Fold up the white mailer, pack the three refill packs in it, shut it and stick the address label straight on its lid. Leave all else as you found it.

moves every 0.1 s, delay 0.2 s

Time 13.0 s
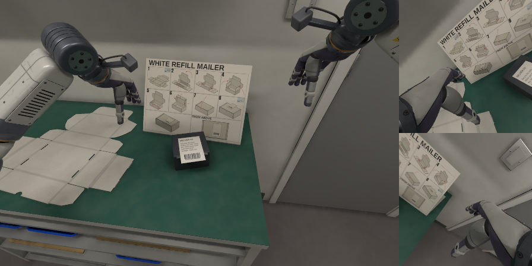C540 R566552357500600500512500599096t515488623i521606624m504606625r487607622l472604602e617546285 L445571364500600500488500401096t515512623i521394624m504394625r488393622l472396602e384567301 E507540

hold
B500502500
B500508500
B500516500
B500524500
B500532500
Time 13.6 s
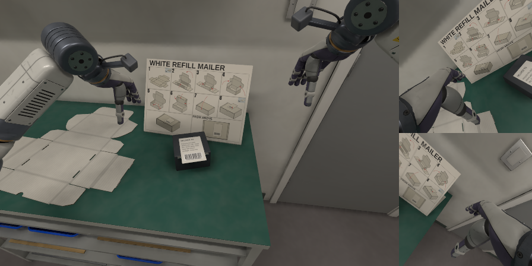C540 R566552357500600500512500599096t515488623i521606624m504606625r487607622l472604602e616546285 L445571364500600500488500401096t515512623i521394624m504394625r488393622l472396602e383567301 E507540

B500539500
B500546500
B500551500
B500557500
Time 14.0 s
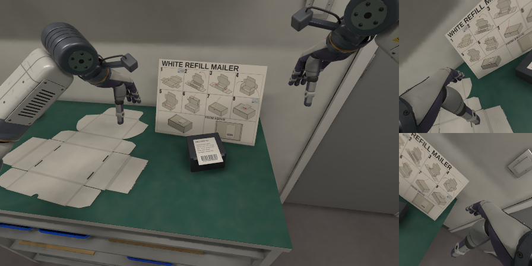C540 R566552357500600500512500599096t515488623i521606624m504606625r487607622l472604602e619546284 L445571364500600500488500401096t515512623i521394624m504394625r488393622l472396602e386567300 E507540

B500562500
B501567500
B501570500
B500571500
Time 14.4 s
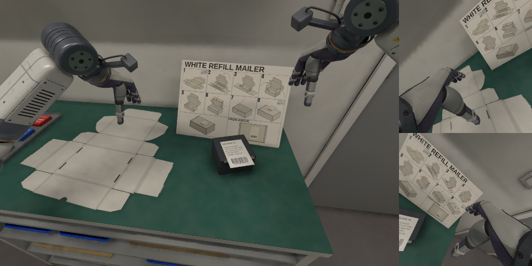C540 R566552357500600500512500599096t515488623i521606624m504606625r487607622l472604602e617546285 L445571364500600500488500401096t515512623i521394624m504394625r488393622l472396602e384567301 E507540

B500573500
B500575500
B500574500
B500571500
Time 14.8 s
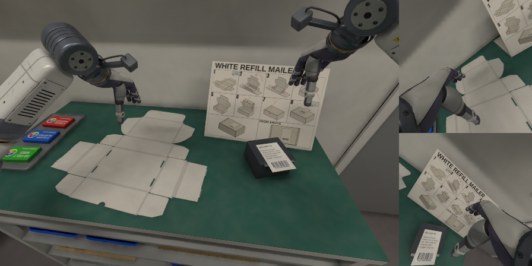C540 R566552357500600500512500599096t515488623i521606624m504606625r487607622l472604602e617546285 L445571364500600500488500401096t515512623i521394624m504394625r488393622l472396602e384567301 E507540

B500569500
B500567500
B500564500
B500558500
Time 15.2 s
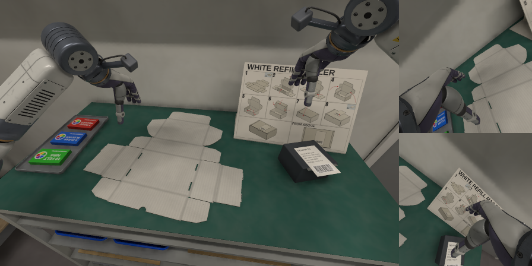C540 R566552357500600500512500599096t515488623i521606624m504606625r487607622l472604602e617546285 L445571364500600500488500401096t515512623i521394624m504394625r488393622l472396602e384567301 E507540

B501553500
B501547500
B500541500
B499534500
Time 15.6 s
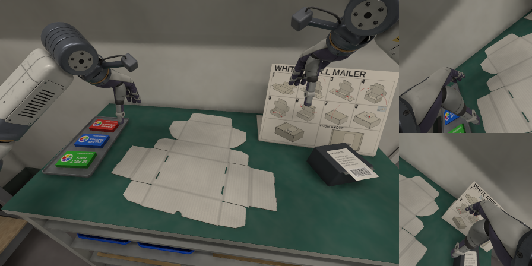C540 R566552357500600500512500599096t515488623i521606624m504606625r487607622l472604602e617546285 L445571364500600500488500401096t515512623i521394624m504394625r488393622l472396602e384567301 E507540

B500526500
B501518500
B500510500
hold
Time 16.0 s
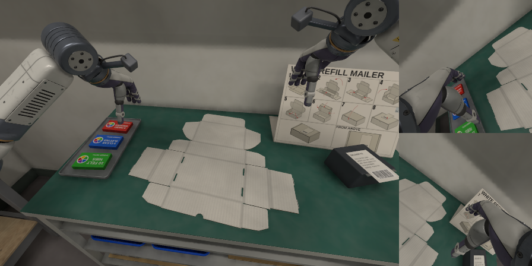C540 R566552357500600500512500599096t515488623i521606624m504606625r487607622l472604602e618546285 L446571364500600500488500401096t515512623i521394624m504394625r488393622l472396602e385567301 E507540

hold
hold
hold
hold
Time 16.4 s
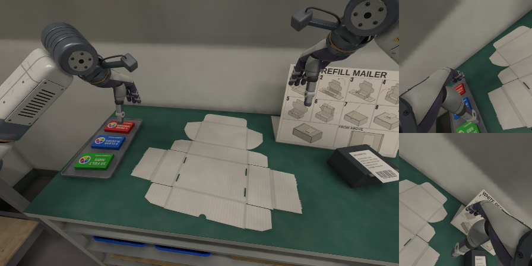C540 R566552357500600500512500599096t515488623i521606624m504606625r487607622l472604602e617546285 L445571364500600500488500401096t515512623i521394624m504394625r488393622l472396602e384567301 E507540

hold
hold
hold
hold
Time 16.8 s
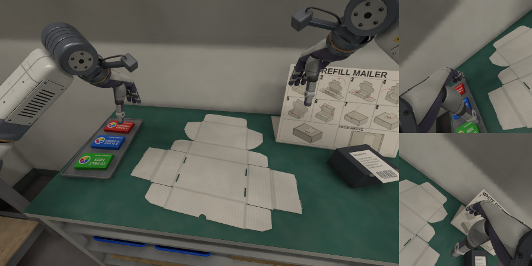C540 R566552357500600500512500599096t515488623i521606624m504606625r487607622l472604602e617546285 L445571364500600500488500401096t515512623i521394624m504394625r488393622l472396602e384567301 E507540

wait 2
Re501499499 Le499498499
R500501500e502497499 L500501500e498496498
Re502496498 Le498495497
Re503495498 Le498495496
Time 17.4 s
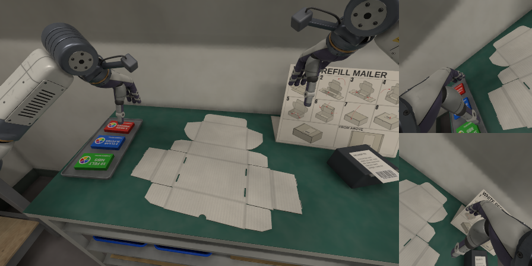C540 R566553357500600500512500599096t515488623i521606624m504606625r487607622l472604602e617546285 L445571364500600500488500401096t515512623i521394624m504394625r488393622l472396602e384568301 E507540

Re503495498 Le497493496
Re503493497 Le497492495
Re503493497 Le497491495
Re504491497 Le496489494
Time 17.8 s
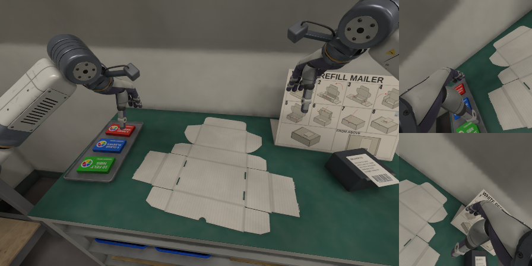C540 R566558357500600500512500599096t515488623i521606624m504606625r487607622l472604602e618549284 L445577364500600500488500401096t515512623i521394624m504394625r488393622l472396602e383570299 E507540

Re504491496 Le496489494
Re504491496 Le496489494
Re503491497 Le497489494
Re503490496 Le497487493
